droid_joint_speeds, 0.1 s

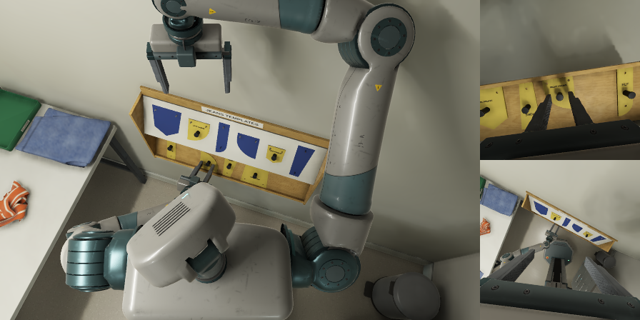R joints 130 11 -85 94 -50 98 -93, 441 38 1500, 0 0 -100, 0 -100 0, 128. L joints 15 31 -73 95 -45 -44 89, 536 83 788, 84 -29 -47, 32 95 0, 43. Torso joints 900. Camera -15 -57 2142, 39 0 -92, -1 -100 0

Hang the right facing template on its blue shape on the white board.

[0.00, 0.00, 0.00, 0.00, 0.00, 0.00, 0.00, 0.00, 0.10, 0.00, -0.11, -0.04, 0.01, -0.04, 0.08, 0.67, 0.000]
